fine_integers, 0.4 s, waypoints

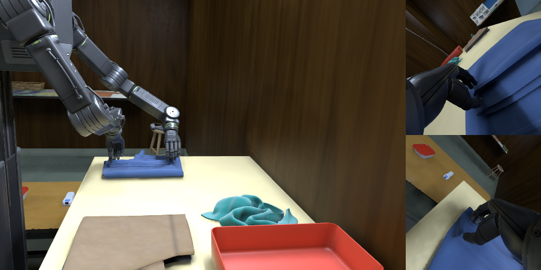R 250 170 37, -1 -9 -100, 3 100 -9, 30, tips 13 18 105, 18 61 105, 3 61 105, -11 61 103, -23 63 92. L 475 176 37, 0 -26 -97, 0 97 -26, 30, tips 12 -18 105, 18 -61 105, 3 -60 105, -11 -61 102, -23 -63 92. Base. Camera 382 -1175 454, 16 96 -23, 99 -16 4
24994,17003,3658,-524,-31331,1404,2996,1263,1811,10458,1797,6071,10538,322,6065,10533,-1076,6117,10261,-2329,6279,9177,47533,17615,3739,8,-31147,4074,2979,1239,-1823,10451,1765,-6076,10527,321,-6047,10532,-1054,-6138,10243,-2331,-6319,9207,0,0,0

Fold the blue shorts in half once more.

25367,16745,4153,-515,-31403,180,4360,1255,1192,10459,1798,6647,10540,322,6589,10534,-1077,6741,10262,-2334,6903,9183,47108,17415,4191,16,-31368,2008,4380,1229,-1146,10448,1767,-6696,10530,319,-6664,10536,-1056,-6726,10243,-2335,-6907,9210,3,-7,-2
